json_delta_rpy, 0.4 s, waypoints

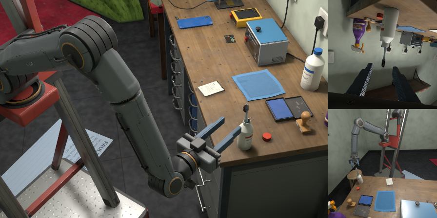R 653 273 169, 17 98 2, -98 17 -3, 52. Camera 1016 -513 1058, -44 57 -69, 82 57 -5

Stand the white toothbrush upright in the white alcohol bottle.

{"done": true}
